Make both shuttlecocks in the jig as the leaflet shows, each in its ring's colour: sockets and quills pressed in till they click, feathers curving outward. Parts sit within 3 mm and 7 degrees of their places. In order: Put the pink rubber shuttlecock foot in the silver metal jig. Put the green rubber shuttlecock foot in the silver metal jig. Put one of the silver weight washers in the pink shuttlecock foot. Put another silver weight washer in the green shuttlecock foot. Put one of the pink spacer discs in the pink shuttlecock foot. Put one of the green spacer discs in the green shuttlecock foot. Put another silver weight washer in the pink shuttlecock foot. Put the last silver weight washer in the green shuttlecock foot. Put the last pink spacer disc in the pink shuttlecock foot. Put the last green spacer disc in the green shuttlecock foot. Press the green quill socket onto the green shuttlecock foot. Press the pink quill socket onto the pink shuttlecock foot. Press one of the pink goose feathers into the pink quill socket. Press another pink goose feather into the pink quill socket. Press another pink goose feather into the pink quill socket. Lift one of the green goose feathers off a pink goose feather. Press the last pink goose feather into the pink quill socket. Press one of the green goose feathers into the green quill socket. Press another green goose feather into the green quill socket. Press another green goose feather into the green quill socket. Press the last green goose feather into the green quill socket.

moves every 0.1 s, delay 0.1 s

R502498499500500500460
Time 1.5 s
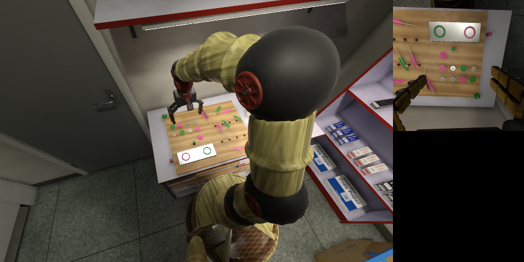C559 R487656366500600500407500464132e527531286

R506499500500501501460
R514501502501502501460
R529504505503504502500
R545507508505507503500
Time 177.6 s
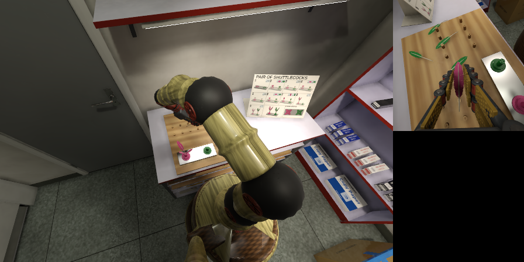C559 R500682375566574514510510401022e506563303

R486475459503468479500
R485474458504466479500
R484473455506464479500
R483474454508463480500
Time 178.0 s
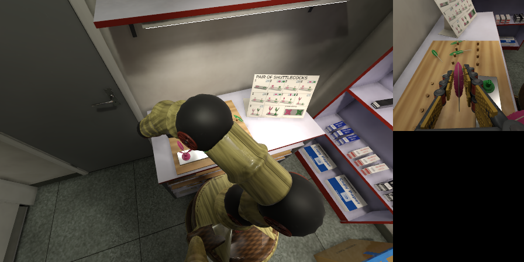C559 R494671358569551552557506418022e505558284

R484480459508466483500
R487488466507471487500
R491501478505480491500
R495511487503488494500
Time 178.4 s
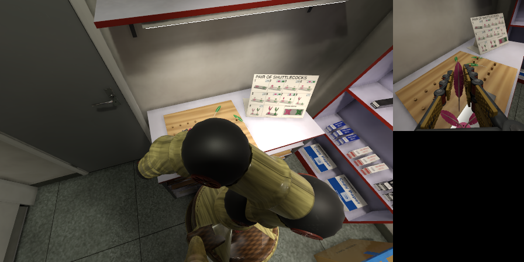C559 R487667345549532581586499449022e507557272

R498518494501495497500
R500519497
R502514499
R502508499
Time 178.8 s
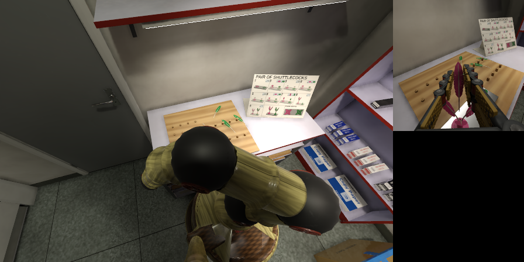C559 R487674343547530583588497452022e503561272

R502503499
hold
hold
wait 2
R502499500
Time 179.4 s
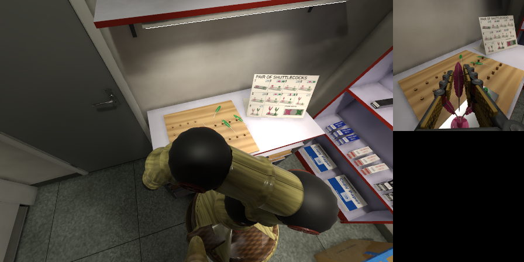C559 R487675343546530583588497452022e502562272

Re519511495
Re519511495
hold
hold
hold
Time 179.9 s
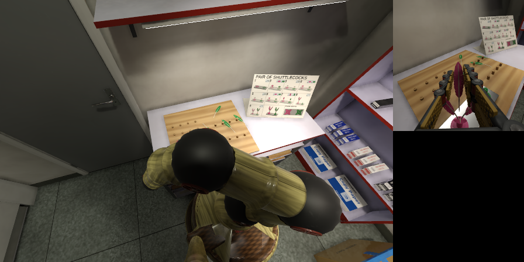C559 R487675343546530583588497452022e503562272

R501499499
R501500497
R500500496
R499500495
R499501495
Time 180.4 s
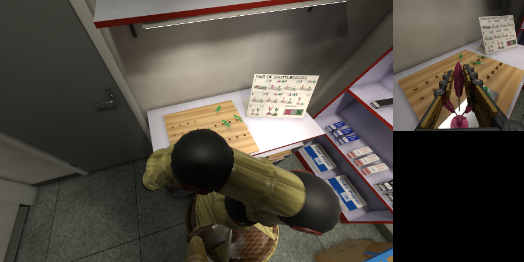C559 R486676342546530583588497453022e502563271

R500501496
R500501497
R501502498
R501503499
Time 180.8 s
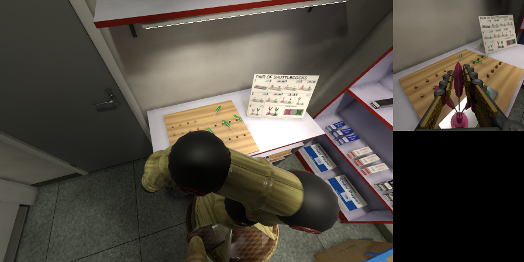C559 R486677341546530583588497452022e501564271

R501502499
R501501499
R502501499
R502501500
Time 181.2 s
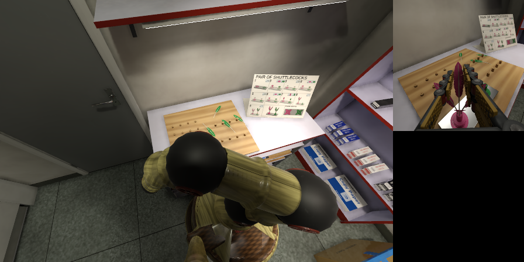C559 R486678341546530583588497452022e500564271

R501501500
R501501500
R501502499
R501503499
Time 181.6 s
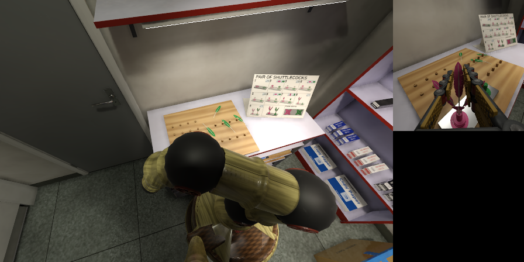C559 R486679341546530583588497452022e499565272

R501503499
R501503500
R501503500
R502503499
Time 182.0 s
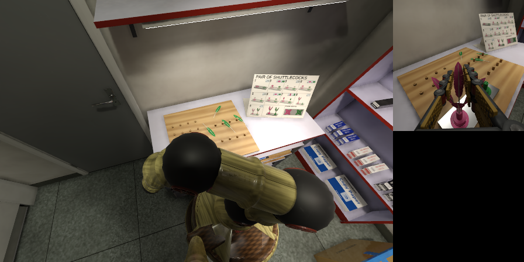C559 R486681341546530583588497452022e498566272

R502503499
R501503499500500500500
R501498500
hold
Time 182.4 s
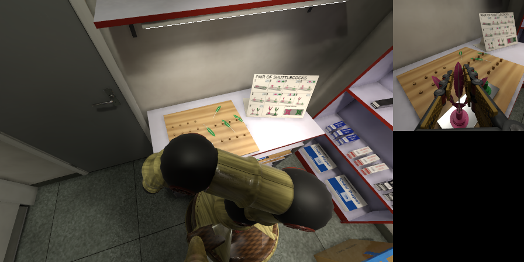C559 R485682341546530583588496452022e497567272

hold
R502499499
hold
hold
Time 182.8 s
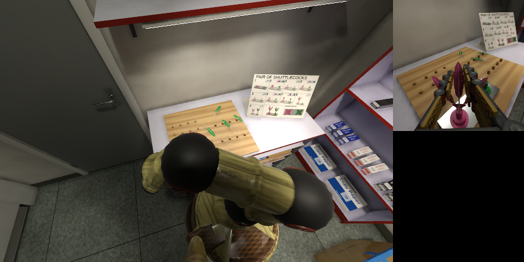C559 R486682341546530583588497452022e498567272

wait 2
R501499500500499500500
R501499500500498500510
R501499500500498500507
R501499499
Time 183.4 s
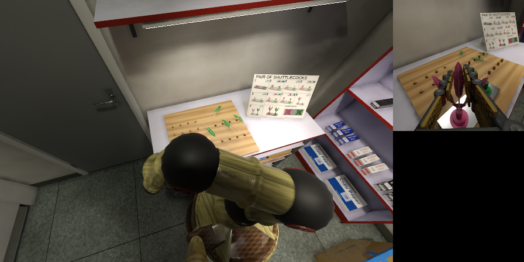C559 R486682341545530584589496454022e498567272

hold
hold
hold
R501497500
R501493500
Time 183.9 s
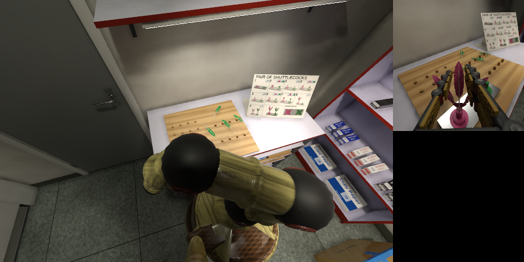C559 R486682341545530584589496454029e498567272

R501487499
R502478499
R502470500500501500503
R504468502501503503503
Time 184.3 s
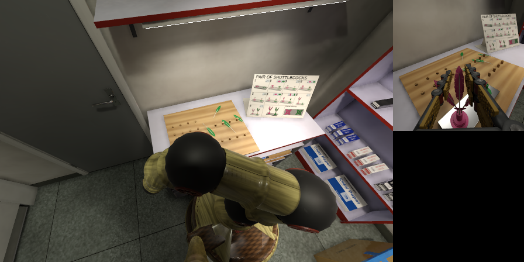C559 R486676341544530584589496454029e503561271

R509472505501507506503
R517485511503515513503
R523497517505524520503
R529507522507530524500
